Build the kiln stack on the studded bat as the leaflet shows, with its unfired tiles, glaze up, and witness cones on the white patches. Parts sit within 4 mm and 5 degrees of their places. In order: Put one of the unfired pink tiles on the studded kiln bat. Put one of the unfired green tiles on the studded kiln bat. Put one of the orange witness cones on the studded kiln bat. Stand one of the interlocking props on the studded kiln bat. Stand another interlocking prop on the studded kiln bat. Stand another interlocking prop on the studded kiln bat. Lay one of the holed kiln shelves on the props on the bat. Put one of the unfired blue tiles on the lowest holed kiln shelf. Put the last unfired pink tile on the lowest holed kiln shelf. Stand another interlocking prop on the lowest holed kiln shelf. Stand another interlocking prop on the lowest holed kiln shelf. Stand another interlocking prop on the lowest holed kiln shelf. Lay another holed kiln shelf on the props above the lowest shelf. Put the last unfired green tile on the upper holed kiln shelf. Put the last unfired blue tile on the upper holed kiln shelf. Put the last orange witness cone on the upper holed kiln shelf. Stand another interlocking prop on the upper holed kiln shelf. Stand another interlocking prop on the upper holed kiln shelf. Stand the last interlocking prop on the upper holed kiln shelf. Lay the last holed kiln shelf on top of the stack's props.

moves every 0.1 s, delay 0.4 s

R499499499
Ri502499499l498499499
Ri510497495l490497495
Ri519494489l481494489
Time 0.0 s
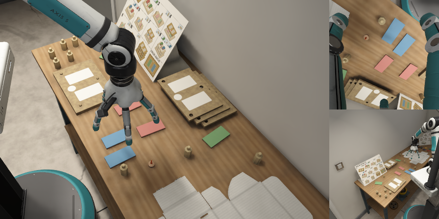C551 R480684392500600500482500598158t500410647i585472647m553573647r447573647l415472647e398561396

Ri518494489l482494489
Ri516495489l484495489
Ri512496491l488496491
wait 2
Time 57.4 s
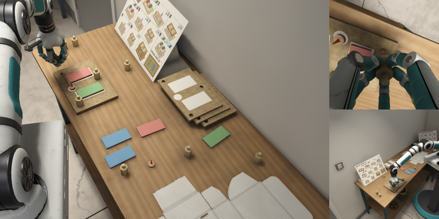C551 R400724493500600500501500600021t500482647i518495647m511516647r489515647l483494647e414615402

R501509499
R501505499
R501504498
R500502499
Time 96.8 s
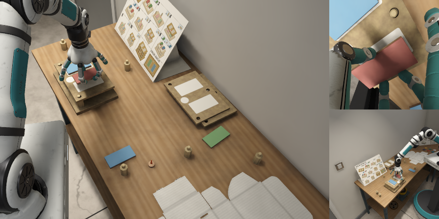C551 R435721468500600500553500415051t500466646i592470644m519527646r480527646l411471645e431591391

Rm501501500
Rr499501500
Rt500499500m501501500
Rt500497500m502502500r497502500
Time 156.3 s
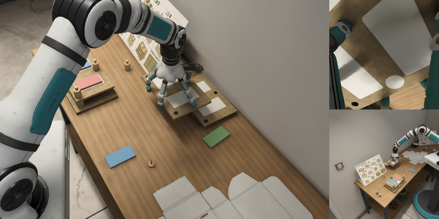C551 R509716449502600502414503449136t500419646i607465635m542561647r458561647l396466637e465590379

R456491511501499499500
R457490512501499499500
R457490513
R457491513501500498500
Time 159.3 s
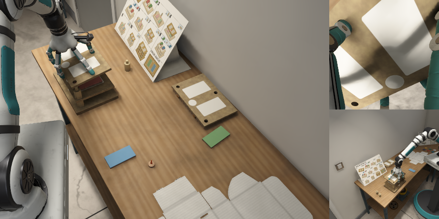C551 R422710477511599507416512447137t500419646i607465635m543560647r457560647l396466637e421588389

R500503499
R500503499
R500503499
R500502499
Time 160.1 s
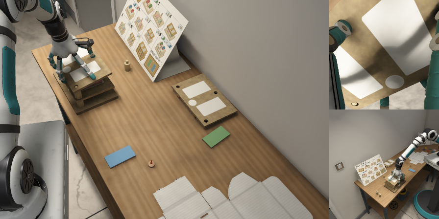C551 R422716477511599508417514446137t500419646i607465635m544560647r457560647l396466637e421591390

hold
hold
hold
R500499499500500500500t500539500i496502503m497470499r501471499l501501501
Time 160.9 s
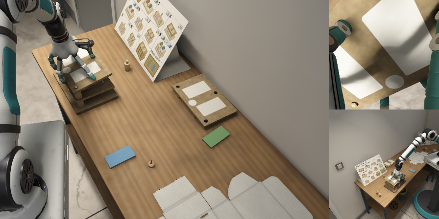C551 R422716477511599508417513446137t500419646i607465635m544560647r458560647l396466637e421591391

Rt500498500i501500500m501501500r499501500
Rt500497500m502502500r498503500l501500500
Rt500496500i501500499m503505500r497504500l497499498
Rt500499500i505499496m503504500r496504500l493498494
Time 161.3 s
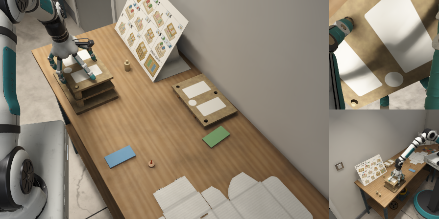C551 R422716477511599508417513446139t500418646i607465635m544561647r457561647l396466637e421591391

Rt500502500i504499497l492498493
Rt500504500i504499497l493498494
Ri504499496
Ri504499496
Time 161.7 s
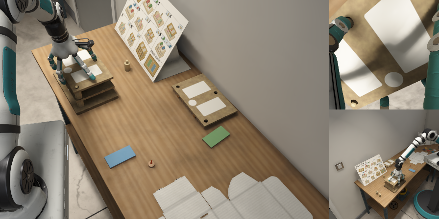C551 R422716477511599508417514446148t500414646i606466636m547565647r454565647l395466636e421591391

Rl499500499
Ri502499498
R500500498
Rr500500499
R500498498i504499496
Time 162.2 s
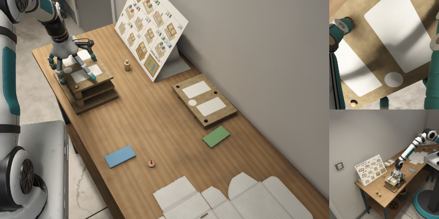C551 R422716477511599508417514446147t500418646i609465633m548566647r453566647l388464630e421591391

R500495498t500501501
hold
Ri502499498
hold
hold
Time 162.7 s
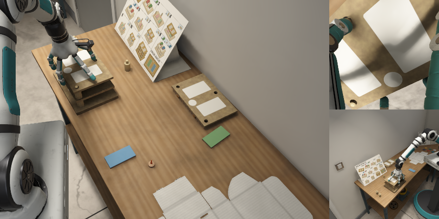C551 R422716476511599508417514446147t500418646i609465633m548566647r453566646l387464629e421591390

Ri504499496
hold
R502499500
Ri502499498
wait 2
R501489499501502500500i504499496
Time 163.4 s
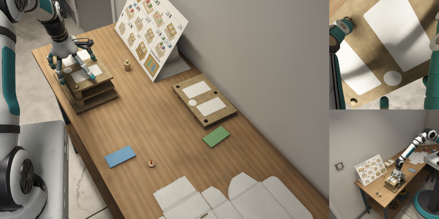C551 R422715476511599508417514446146t500419647i609465633m548566647r453566646l387464629e421591390

R505479497501505500500t500502499r501498500
R518476490501513501500t500505499m498497499r503495500
R534481483502523503500t500505500
R548487478503533504500m498497499
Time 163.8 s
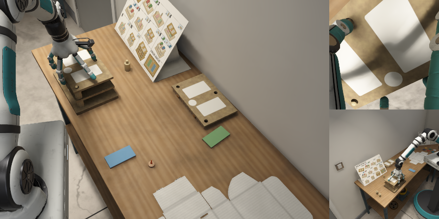C551 R422714477511599508416514447146t500419647i609465633m548566647r453566646l387464629e421590390

R556493474504540504500t500502501m499498501r503497501
R557498473503544504500t500512502i502499498m494491502r507490502l504501504
R554500474503545504500t500500499i504499496m499499500r500500501l500499500
R551502476503545504500t500502500i503499497m497496500r501498500l501500500
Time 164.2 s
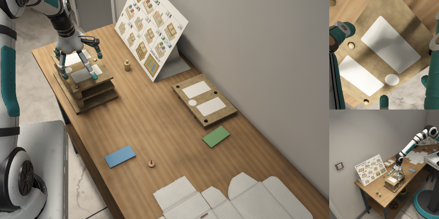C551 R435706471510599508404512476137t500424647i609465633m545562646r455561646l387464629e427582384

R548503477503544504500t500494499i504499496m502503499r496505499l499500498
R547503477503544503500l499500499
R545503477502545503500
R544503478502545503500
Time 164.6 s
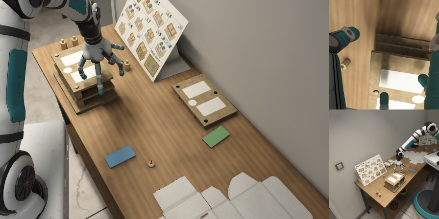C551 R458706460508599507409505541128t500427647i609465633m543558647r458558648l389464630e438578379

R543503479502544503500
R543503480502544503500
R543503480502545503500
R542503479502545503500
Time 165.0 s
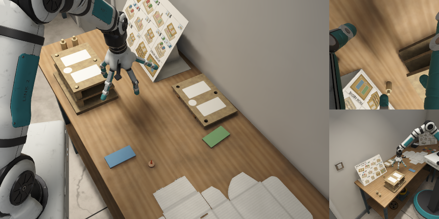C551 R478708451507600505453498588134t500424647i609465633m544560647r456561647l387463629e447578376

R542502479502545502500
R542502479501545502500
R542503479501544502500
R542503479501544502500
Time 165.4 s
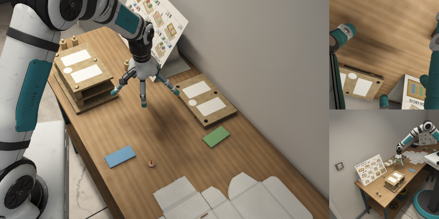C551 R497710443505600504518495598134t500424647i609465633m544560647r455561647l387463629e456579373

R543502479501545502500
R544503478501545502500
R546503478501545501500
R547504477500545501500
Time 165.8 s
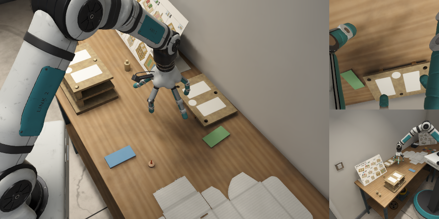C551 R515711434504600503575495566134t500424647i609465633m544560647r455561647l387463629e466582370

R549505476500545501500
R551509475500545501500
R552513474500544501500
R551521475500542501500
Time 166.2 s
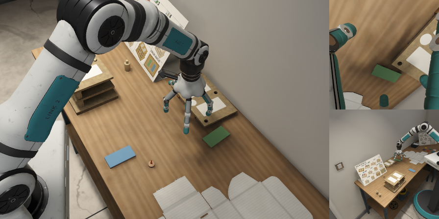C551 R535713425502600502600498506134t500424647i609465633m544560647r455561647l387463629e476588368

R546527477500538501500
R531528484500528500500
R515523492500518499500
R503513497500508499500
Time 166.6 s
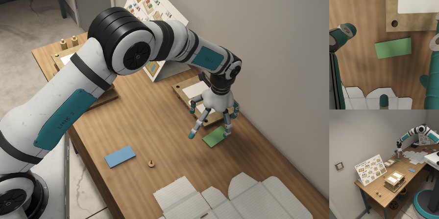C551 R557720415500600500583500444134t500424647i609465633m544560647r455561647l387463629e489599365

hold
hold
hold
hold
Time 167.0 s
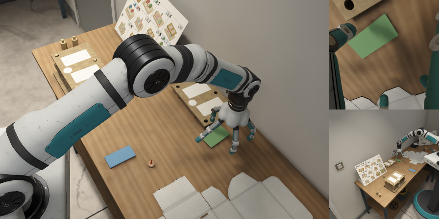C551 R566730411500600500562500422134t500424647i609465633m544560647r455561647l387463629e495610364

hold
hold
R498498500
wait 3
R499512498500501500500
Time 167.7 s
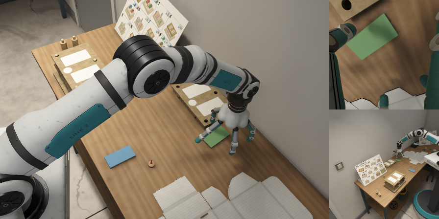C551 R566730411500600500563500422134t500424647i609465633m544560647r455561647l387463629e495610364

R498526498
R497531498
R498525499t500503500i504498496m499499500r501499500
R498518499t500506500m497496500r503496500
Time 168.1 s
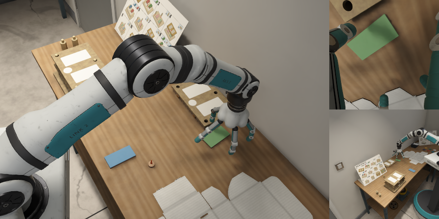C551 R566730411500600500563500422134t500424647i609465633m544560647r455561647l387463629e495611364

R498511499t500509500m495493500r505494500
R499505499t500510500i503499497m494491500r506492500
Rt500503500m493491500r507491500
Rt500493500m493490500r507490500
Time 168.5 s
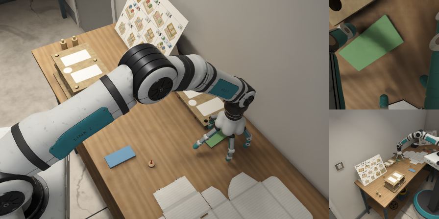C551 R565742411500600500562500422133t500426647i609465632m544560647r456560647l387463629e497618366

Rm493490500r507490500
Rm493490500r507490500
Rm493490500r507490500
Rm493490500r507490500
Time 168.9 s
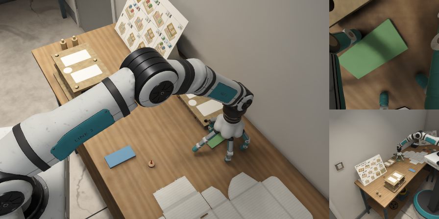C551 R565744411500600500562500422114t500434647i610464632m537551646r462553646l387463629e497619366

Rm493490500r507490500
Rm493491500r507491500
Rm493491500r507491500
Rm493491500r507491500
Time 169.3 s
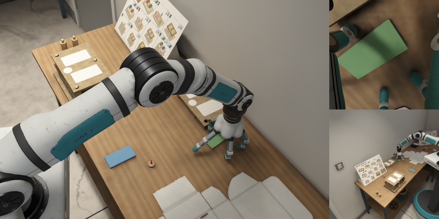C551 R565744411501600500562499422103t500426647i610464632m530541646r469543646l387463629e497619366

Rm494492500r507491500
Rm497496500r504495500
Rm497496500r503496500
Rt500508500m500499500r500499500
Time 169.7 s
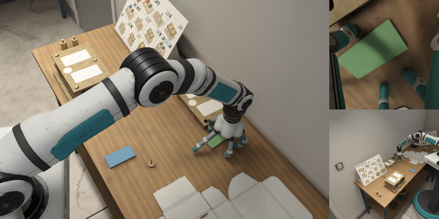C551 R565744411500600500562499422087t500426647i610464632m523531647r476533646l387463629e497619366

Rt500513500i501500499m497496499r502497499l502500502
Rt500517499i498501501m495494497r505494497l506502505
Rt500515499i495502504m494491496r506491496
Ri494502505l506502505
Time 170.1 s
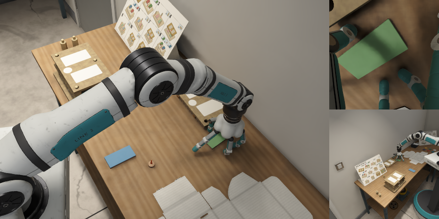C551 R565744411500600500562500422077t500426647i610464632m519526647r480527646l387463629e497619366

Rt500510499i496501503m495493498r505493498l506502505
Rt500509499i498501501m496495499r504495499l506502505
Rt500508499i499500501m496495500r504495500l506502504
Rt500507499m497496500r504495500l506502504
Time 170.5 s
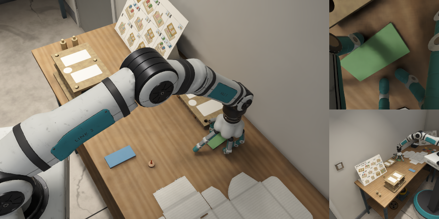C551 R565744411500600500562500422055t500443646i604466637m514519644r485521643l393465634e498619366

Rt500507499i501499499m496495499r503495500l506502504
Rt500507499m496494498r503495499l506502504
Rt500508499m496493498
Rt500509499r503495499
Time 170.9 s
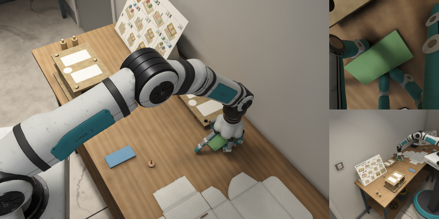C551 R565744411500600500562500422040t500451645i598468641m510514643r489515643l400467639e498619366

Rm497493498l501500500
Rt500510498r503495498
hold
R498498499m498492496r502495497l502501501
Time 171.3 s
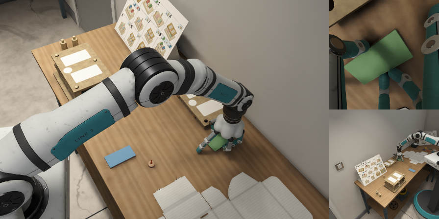C551 R565744411500600500562500422037t500451646i596468642m508513644r491513644l406469643e498619366

R498490500
R495479501
R484467507t500510498m498491496r501494498l502501501
R471460514
R458462522500501500500
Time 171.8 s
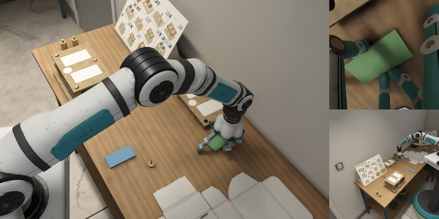C551 R565743411500600500562500422035t500452646i596468643m508512645r492512644l408470644e497618366

R450469526
R446477528500501501500m498490495r501493497l502500500
R445481528
R444484528500502500500
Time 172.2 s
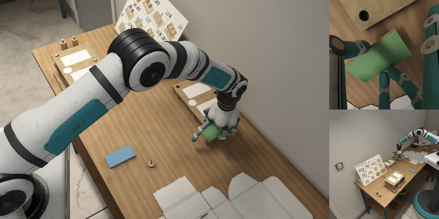C551 R554729417500600500562500421034t500452646i596468643m507511645r492512644l409471645e489603367

R444486529
R443487529
R443487529501501501500m499490495r500493497
R443487529501502501500
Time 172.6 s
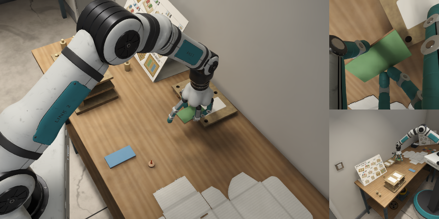C551 R531720429501600500560500420034t500452646i596468643m507511645r492511645l411471645e476592372

R444488529
R444487529500501500500
R443487529500502500500m500489495
R443487529
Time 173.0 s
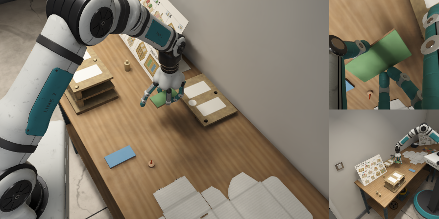C551 R507715442500600500559500419034t500452646i596468643m507511645r492511645l411471645e464587376

R443487528500501501500
R443487529500501501500
R443487529
R443488529501501501500m500489495r498493497
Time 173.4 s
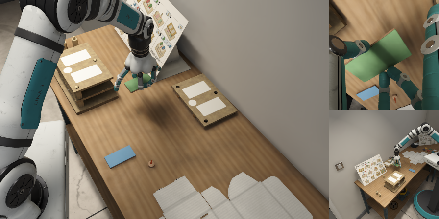C551 R483711455501600500557499418034t500451646i596468643m508511645r492511644l411471645e452584380

R444488529501502500500
R443489529
R443491529500501501500
R445494528500501501500
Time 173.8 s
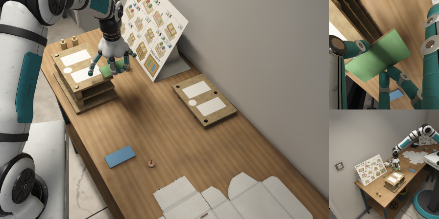C551 R458706468500600500556500417034t500451646i596468643m508510645r492511644l411471645e440585385

R449497526
R462503519
R476507511
R490505505
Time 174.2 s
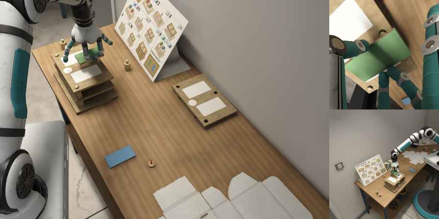C551 R434702481500600500554500416034t500451646i596468643m508510645r492511644l411471645e430591390

hold
R501499499
Rt500510498r498492497
R500499499
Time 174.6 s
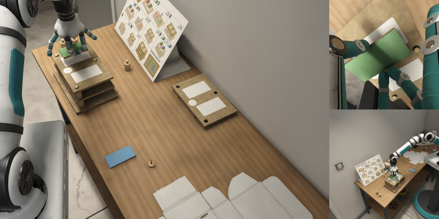C551 R422705487500600500554499416034t500451646i596468643m508510645r492510644l411471645e425597395

hold
hold
R501499499
hold
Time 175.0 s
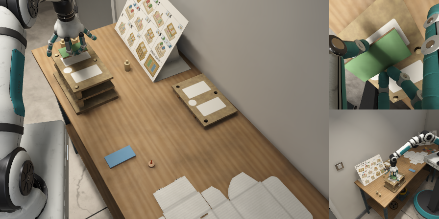C551 R422705487500600500554500416034t500450646i596468642m508510645r491510644l411471645e425597395

hold
hold
R500507497
R500516496500498500500
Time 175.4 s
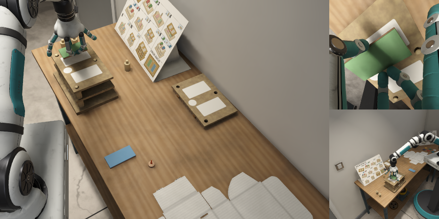C551 R423705487500600500554500416034t500450646i596468642m508509645r491510644l411471645e425597395

R500520496
R500518497t500509499m499494497r500495498
R500512497501499500500t500503500i501500499m500498499r500498499
R500506497t500499500i501500500m501500500r500501500
R500503497500500500500i501500500m501501500r500501500
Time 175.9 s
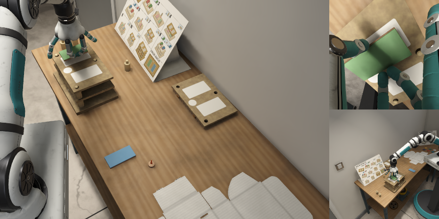C551 R423709486500600500555500417034t500450646i596468642m508509645r491510644l411471645e425599396

Rt500500499r499502500
Rt500500499m501502501
Rt500498500i502499498m503504501r496504501l497499499
Rt500494500i507498495m508510501r493510501l490497495
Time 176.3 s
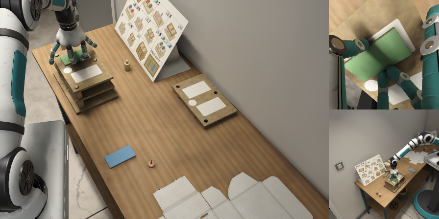C551 R423714486500600501556500417035t500448647i595469643m508509644r491510644l411471645e425600396

Rt500490500i509497494m512516501r490516502l487496493
Rt500489500i515495489m513519501r488519502l487496492
Rt500490500i511497492m514520501r486521501l488496491
Rt500490501i506498495m514520501r486520501l490497492
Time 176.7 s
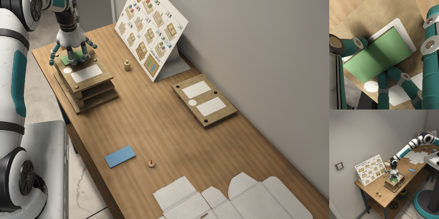C551 R423715485500600500556500417042t500446646i595469643m510512645r488513645l410470644e425600397

Rt500492500i504499497m511516500r489517500l492498494
R500499499t500496500i505498495m507510500r493511500
R499499500t500510500i506498495m497496500r503496500l497499497
R497498503t500514500m494492500r506491500
